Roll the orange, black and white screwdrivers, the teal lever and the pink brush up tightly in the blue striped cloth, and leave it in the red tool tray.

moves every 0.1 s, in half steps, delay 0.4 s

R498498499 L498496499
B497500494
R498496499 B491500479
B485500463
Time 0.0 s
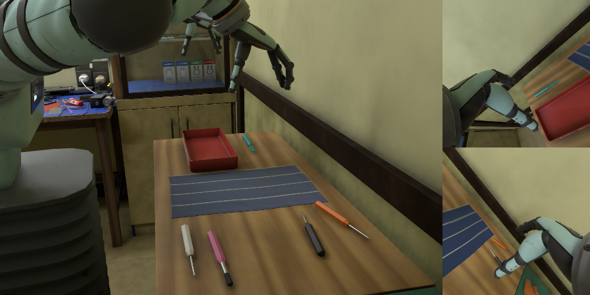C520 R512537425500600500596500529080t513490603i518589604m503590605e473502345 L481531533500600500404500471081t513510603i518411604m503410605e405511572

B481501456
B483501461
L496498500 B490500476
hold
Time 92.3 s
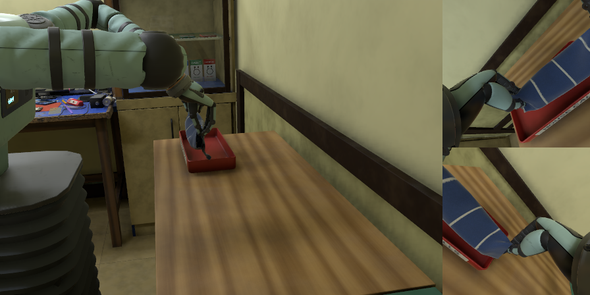C520 R481575488500600499598500518000t512532605i514543605m502538605e468522409 L473575534501600500402501481000t512471605i522461605m504459605e394501571

hold
hold
hold
L497494496
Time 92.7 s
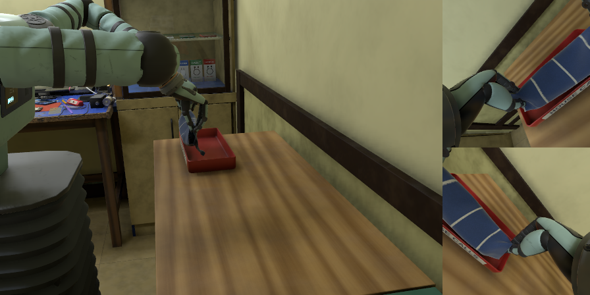C520 R477575494500600500598500519000t512532605i514543605m502538605e465522415 L468575540500600500402500481000t512471605i522461605m504459605e388500572

R497496496
hold
hold
hold
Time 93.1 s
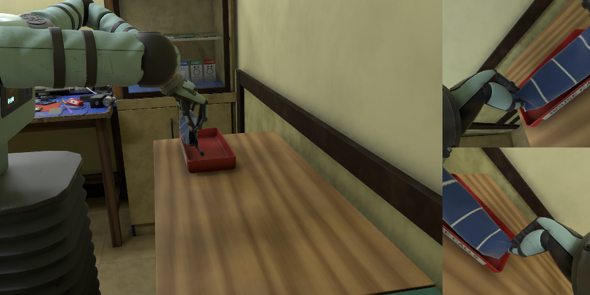C520 R477575494500600500598500519000t512532605i514543605m502538605e465522415 L468575540500600500402500481000t512471605i522461605m504459605e388500572

hold
R499514497 L499514497
R502532496 L501532498
R508538498 L507538499
R513536500 L512536499
R515530501 L516530500
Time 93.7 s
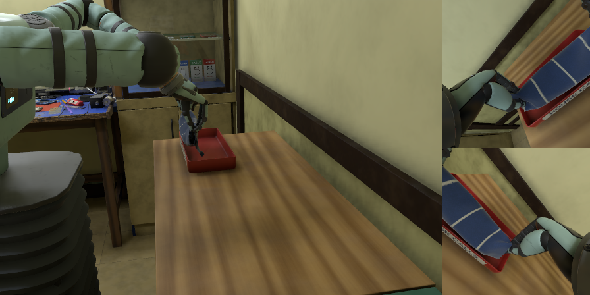C520 R477575494500600500598500519000t512532605i514543605m502538605e465522415 L469575540500600500402500481000t512471605i522461605m504459605e388500572

R518526500 L520526501
R521524502 L520524501e530512495
R521524502 L520522501
R518522500 L517520502
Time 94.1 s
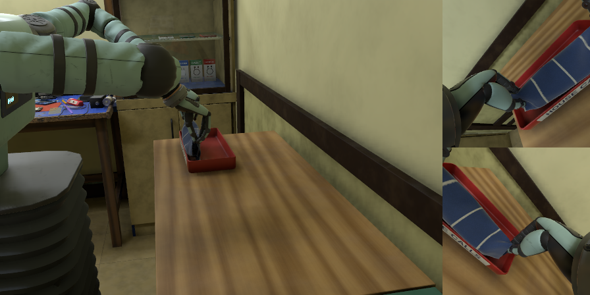C520 R479583494500600500598500519000t512532605i514543605m502538605e464528415 L470584540500600500402500481000t512471605i522461605m504459605e392504572

R513520500 L514520503
R509518500 L511518501
R504516500 L505516498
R501510498 L501508498
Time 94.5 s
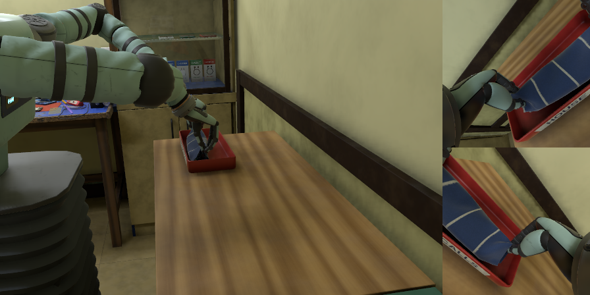C520 R484590495500600500598500519000t512532605i514543605m502538605e463532416 L475590541500600500402500481000t512471605i522461605m504459605e398507571

hold
hold
hold
hold
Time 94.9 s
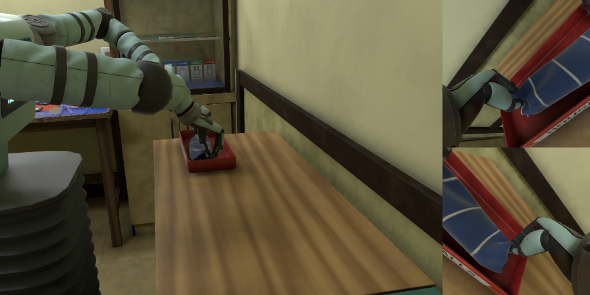C520 R487595495500600500598500519000t512532605i514543605m502538605e462535417 L478595541500600500402500481000t512471605i522461605m504459605e402510571

Rt502514495i502488496m501498499 Lt502485495i495506497m499502499
Rt501501499i503500500m500509501 Lt502498498i496494501m499491501
Rt501486499i503517500m500524501 Lt501512499i498481501m499481501
Rt500480499i502523500m499525500 Lt502518500i499475501m500478501
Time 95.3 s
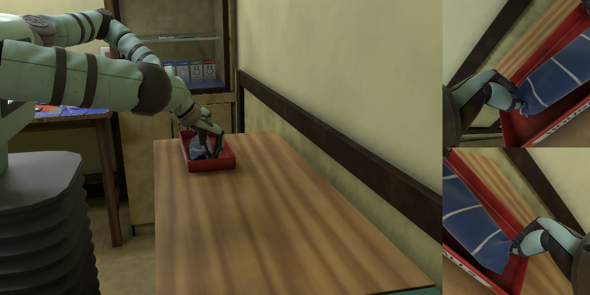C520 R487596495500600500598500519000t512532605i514543605m502538605e462535417 L478595541500600500402500481000t512471605i522461605m504459605e402511571

Rt500481499i501521499m501518499 Lt501518500i499482499m500484499
Rt500489499m501510499 Lt500510500i499488499m500491499
Rt500496500 Lt500504500i499495499
Ri500501500m501502500
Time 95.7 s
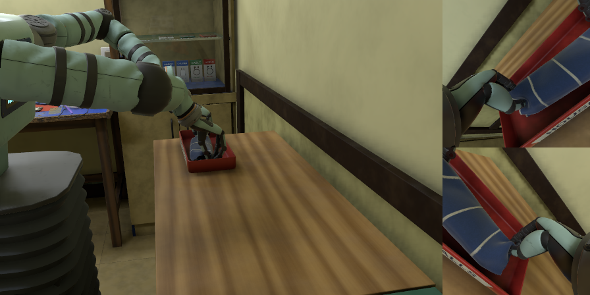C520 R487596495500600500598500519021t513522605i517555606m502557606e462535417 L478595541500600500402500481023t512478604i519445606m503443606e402511571

hold
hold
R499486497 L499486497
R499466497e506478501 L499468497
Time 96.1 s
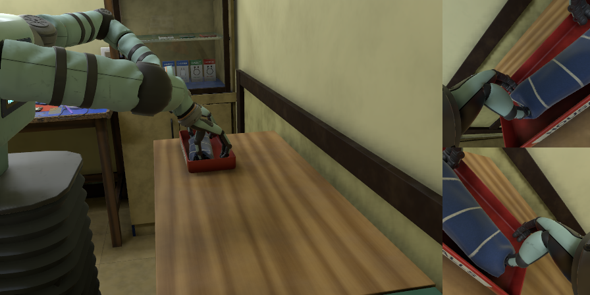C520 R487596495500600500598500519042t512512604i518567605m503567605e462535417 L478595541500600500402500481042t513488604i517433605m503434605e402511571

R496452498 L496452498
R493446496 L495444497
R480440494 L482440495
R457436491 L459438492
R434438487 L436438488
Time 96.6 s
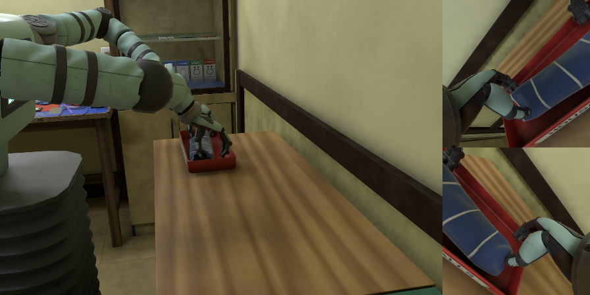C520 R487592495500600500598500519042t512512605i518567605m504567605e463533417 L478593541500600500402500481043t513488604i517433605m503434605e401509571

R419442486 L419442486i500501500
R422452485 L420452484
R439464488 L437462487
R462478491 L462476491
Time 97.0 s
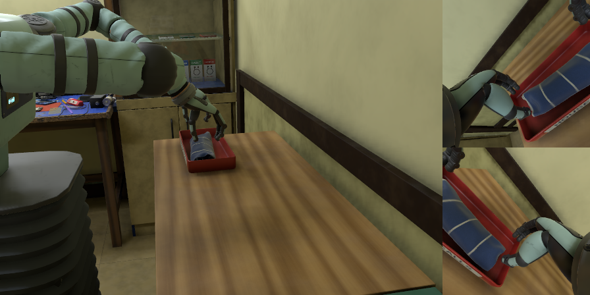C520 R482580495500600500598500519042t512512605i518567605m504567605e465526415 L474580541500600500402500481043t513488604i517433605m503434605e393503571

R484490496 L484490496
R496496498
hold
hold
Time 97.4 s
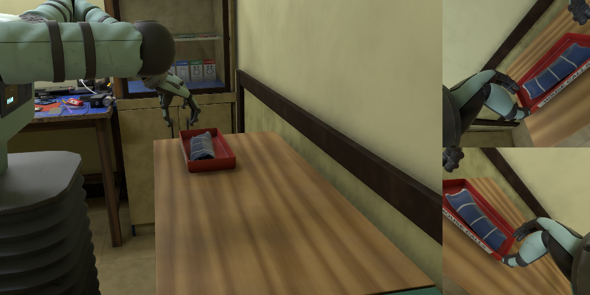C520 R467570492501600500598499519042t512512605i518567605m504567605e465518416 L457570538501600500402501481042t513488604i517434605m503434605e377496571

hold
hold
hold
hold
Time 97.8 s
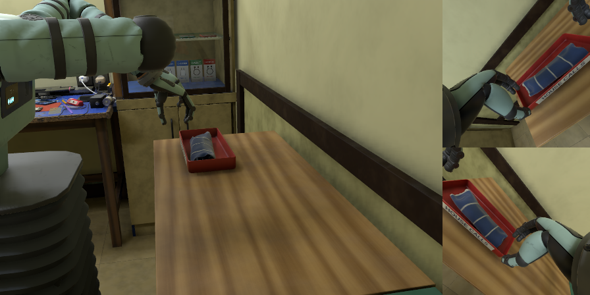C520 R465569492500600500598500519042t512512605i518567605m504567605e465516416 L456569538500600500402500481042t513488604i517434605m503434605e375496571

hold
hold
hold
hold
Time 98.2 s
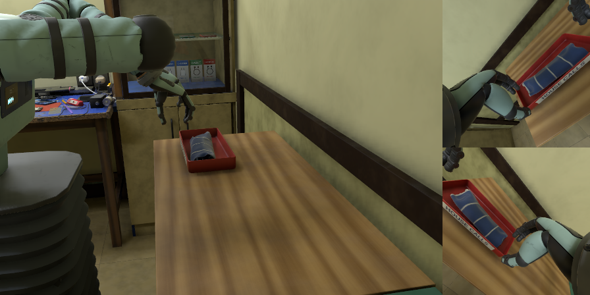C520 R465569492500600500598500519042t512512605i518567605m504567605e465516416 L456569538500600500402500481042t513488604i517434605m503434605e375496571

hold
hold
hold
hold
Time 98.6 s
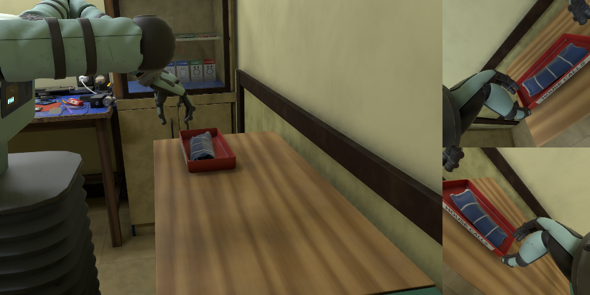C520 R465569492500600500598500519042t512512605i518567605m504567605e465516416 L456569538500600500402500481042t513488604i517434605m503434605e375496571

hold
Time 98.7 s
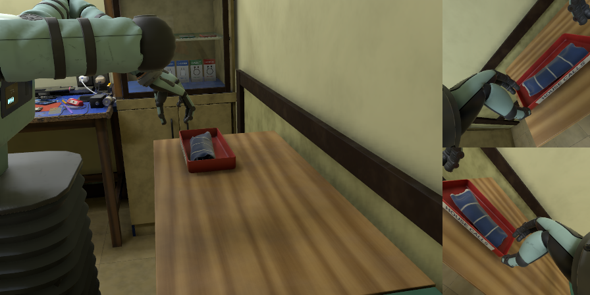C520 R465569492500600500598500519042t512512605i518567605m504567605e465516416 L456569538500600500402500481042t513488604i517434605m503434605e375496571

hold
hold
L499496497
done
